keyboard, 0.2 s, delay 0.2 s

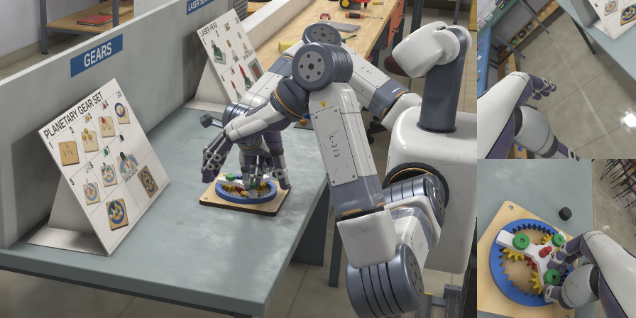R 69 773 1796, 0 100 0, 44 0 90, 20, tips 15 29 125, 24 64 126, 6 64 126, -10 40 66, -21 39 60. L 40 489 1157, 0 100 0, 96 0 -27, 96, tips 15 12 123, 21 -106 124, 4 -106 125, -13 -107 122, -28 -104 102. Camera 828, 2 37 93, 100 -5 0

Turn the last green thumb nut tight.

R> s1 e23 x18 thumb 1 11 -4 index -1 -4 -2 middle 0 -5 -2 ring 0 0 -1 little 0 0 -2
